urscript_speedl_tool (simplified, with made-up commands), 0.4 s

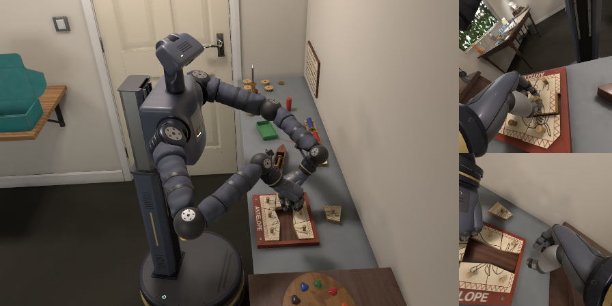R 165 1033 1124, 0 100 0, 99 0 -17, 15, tips 15 26 125, 15 67 125, 7 43 74, -10 40 66, -21 39 60. L 161 1138 1310, -17 98 4, 87 13 47, 1, tips 15 -36 124, 17 -58 125, 6 -45 62, -10 -43 56, -22 -42 51. Base. Camera 1976, -3 57 82, 100 5 0

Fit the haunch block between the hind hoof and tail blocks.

right: speedl(in_tool([0.000, 0.000, 0.000, 0.00, 0.00, 0.00]), a=5)
right: rq_move(216)
right: set_thumb([0.000, 0.000, 0.000])
right: set_index([0.000, 0.000, 0.000])
right: set_middle([0.000, 0.000, 0.000])
right: set_ring([0.000, 0.000, 0.000])
right: set_little([0.000, 0.000, 0.000])
left: speedl(in_tool([0.007, 0.002, 0.029, -0.15, -0.23, 0.01]), a=5)
left: rq_move(254)
left: set_thumb([0.000, 0.000, 0.000])
left: set_index([0.000, 0.000, 0.000])
left: set_middle([0.000, 0.000, 0.000])
left: set_ring([0.000, 0.000, 0.000])
left: set_little([0.000, 0.000, 0.000])
set_base([0.000, 0.000, 0.000])
